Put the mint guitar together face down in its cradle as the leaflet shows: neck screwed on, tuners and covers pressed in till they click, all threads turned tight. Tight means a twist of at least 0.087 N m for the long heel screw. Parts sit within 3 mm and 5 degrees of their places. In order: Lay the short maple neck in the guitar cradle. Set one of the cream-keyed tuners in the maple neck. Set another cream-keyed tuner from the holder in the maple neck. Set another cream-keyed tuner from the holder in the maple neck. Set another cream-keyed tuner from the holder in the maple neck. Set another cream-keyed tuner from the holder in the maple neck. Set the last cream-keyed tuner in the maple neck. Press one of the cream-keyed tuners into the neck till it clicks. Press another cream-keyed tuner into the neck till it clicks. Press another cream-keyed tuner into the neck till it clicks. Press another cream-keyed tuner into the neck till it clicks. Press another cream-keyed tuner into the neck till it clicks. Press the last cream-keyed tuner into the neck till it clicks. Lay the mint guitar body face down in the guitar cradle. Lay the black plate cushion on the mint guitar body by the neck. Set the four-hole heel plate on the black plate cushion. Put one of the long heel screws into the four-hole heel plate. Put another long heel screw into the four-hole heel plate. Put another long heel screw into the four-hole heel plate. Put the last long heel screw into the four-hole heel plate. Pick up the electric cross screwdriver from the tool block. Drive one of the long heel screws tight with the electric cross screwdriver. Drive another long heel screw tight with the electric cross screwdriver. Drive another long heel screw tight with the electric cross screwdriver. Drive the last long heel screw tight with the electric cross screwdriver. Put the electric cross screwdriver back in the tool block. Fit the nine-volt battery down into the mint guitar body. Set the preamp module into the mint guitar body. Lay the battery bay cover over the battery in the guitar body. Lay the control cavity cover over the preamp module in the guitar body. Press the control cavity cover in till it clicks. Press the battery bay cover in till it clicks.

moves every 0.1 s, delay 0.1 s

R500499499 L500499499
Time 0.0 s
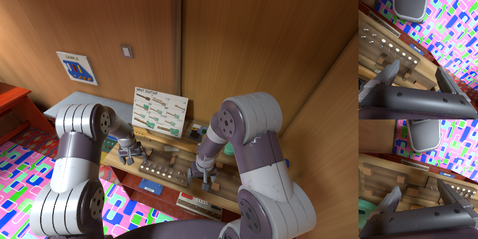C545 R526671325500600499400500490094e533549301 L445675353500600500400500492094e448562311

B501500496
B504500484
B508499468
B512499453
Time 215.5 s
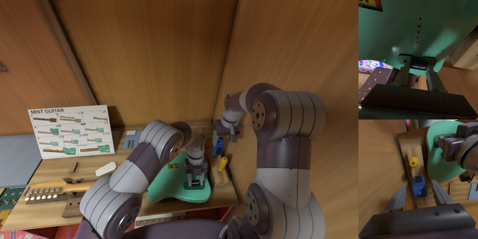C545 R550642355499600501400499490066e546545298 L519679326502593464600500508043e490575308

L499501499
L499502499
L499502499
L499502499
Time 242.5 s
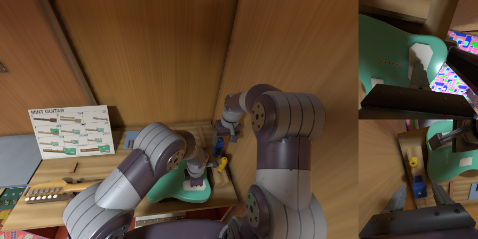C545 R550642356499600501400499490066e546546298 L517681327499600500508500400000e490567297

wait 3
L502501500
L504503500500500499500
L503506500
L501508499
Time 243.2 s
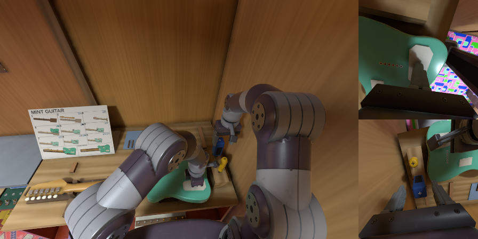C545 R550642356499600501400499490066e546546298 L518682327500600500508500400000e491567297

L499508499
L500510499
L500513499
hold
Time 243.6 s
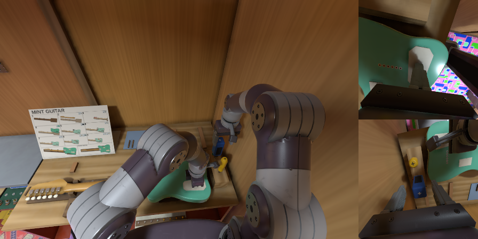C545 R550642356499600501400500490066e547546299 L519684328500600500508500400000e492569299

L499505499
L498496501
L489493509
L478492520
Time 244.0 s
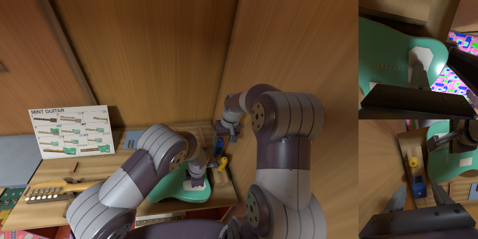C545 R550642356499600501400499490066e546546298 L519683328500600500508500400000e491568298

L468494528
L463496533
L462499535
L464502534
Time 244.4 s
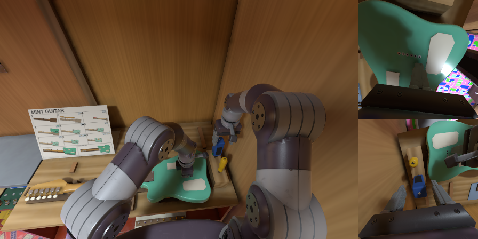C545 R550642356499600501400499490066e546546298 L507681339501600499508499400000e483567304

L469503529
L477503520
L487505510
L496508503
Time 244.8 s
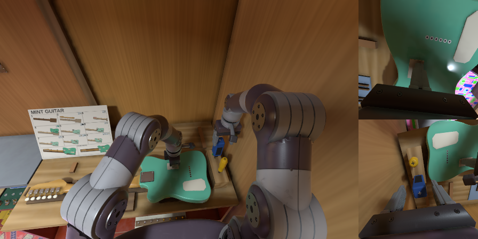C545 R550642355499600501400499490066e546546297 L494682352501600499508499400000e476570311

L500509499
L500511499
L499513499
hold
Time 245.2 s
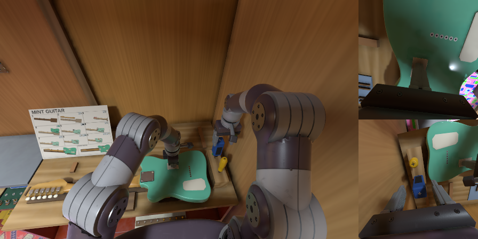C545 R550642356499600501400499490066e546546299 L493684354500600500508500400000e476572313

L499505499
L499495499
L499485499
L500478498
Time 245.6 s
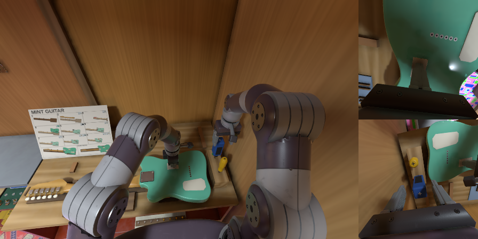C545 R550642356499600501400499490066e546546298 L493683353500600499508499400000e475571312

L500480497
L500485498
L499492500
hold
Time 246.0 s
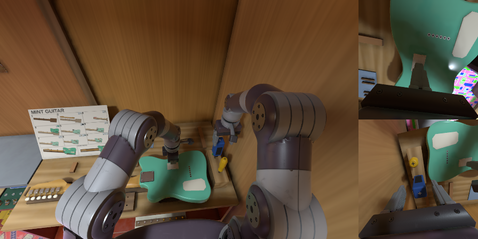C545 R550642355499600501400499490066e546546298 L493675353500600500508500400000e474566309

hold
hold
L500499498
hold
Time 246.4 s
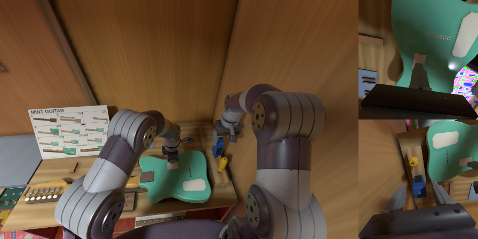C545 R550642355499600501400499490066e546546297 L493675353500600500508500400000e474566309

hold
hold
R499499499500500500504 L493494494505503501540
L486488488510506502540
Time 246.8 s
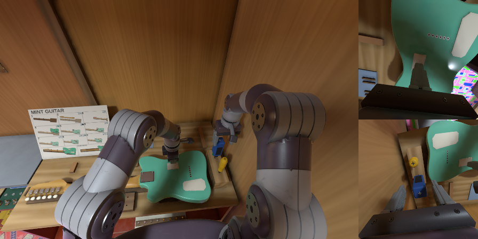C545 R550642355499600501400499490066e546546297 L492675352500600500507500400000e474566309

L482483483513507502540
L481481482513508503533
L483483484512508503500
L487487487509506502500
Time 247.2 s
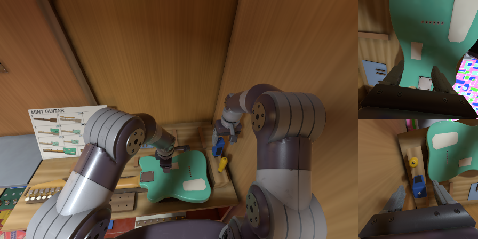C545 R550642355499600501400499490070e546546298 L485667346498598519496519402070e470556298

L493493493505503501500
hold
hold
L500499499
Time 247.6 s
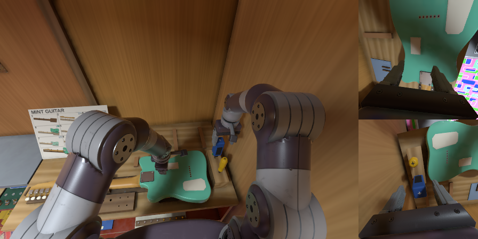C545 R550642356499600501400499490070e547546298 L483665344498597526491526404070e468553292

Re500501500 Le501497503
R500494498e500494501 L500494498
R500486499e500486501 L500487499
R499479499e499479501 L499479499e499481500
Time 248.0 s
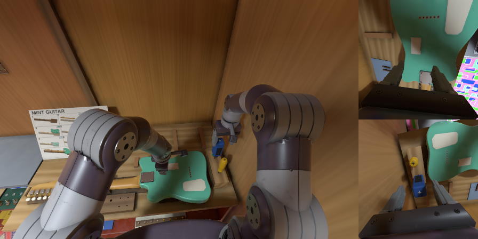C545 R550642355499600501400499490070e546547297 L483666344498597526492526404070e468553292

R499474499e500475501 L499474499e499475500
R499472498e500473500 L499471499e499473500
R500473499e500475499 L499474499e499475500
R500477499e500478501 L500477499e500478501
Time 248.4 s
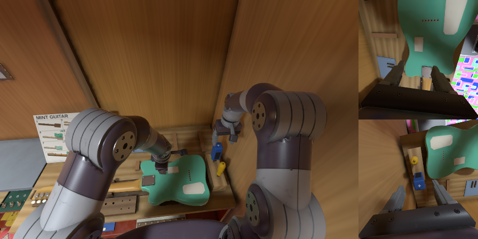C545 R550641355499600501400499490070e546547297 L483664344498597526492526404070e468553292

R499484499e500483502 L500485499e501484502
L500493499
L499498499
hold
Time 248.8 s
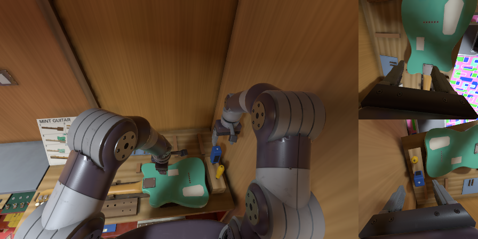C545 R550642356499600500400499490070e546545298 L483665344498597526492525404070e468552293

hold
hold
hold
hold
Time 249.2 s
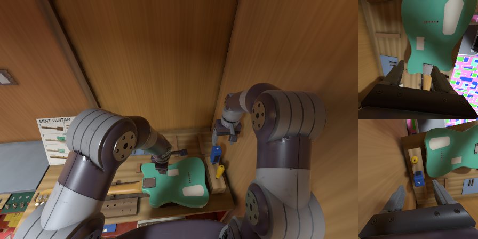C545 R550641356499600501400499490070e546545298 L483665344498597526492525404070e468552292

hold
hold
hold
hold
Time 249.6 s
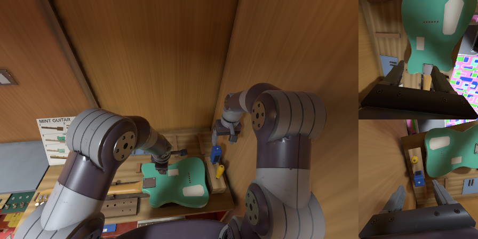C545 R550641356499600501400499490070e546545298 L483665344498597526492525404070e468552292

hold
hold
hold
hold
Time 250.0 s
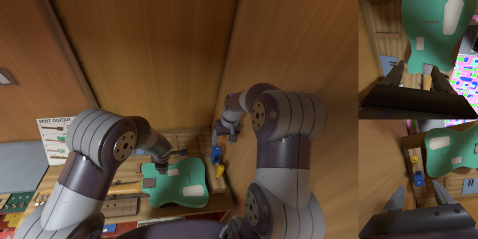C545 R550641356499600501400499490070e546545298 L483665344498597526492525404070e468552292

done
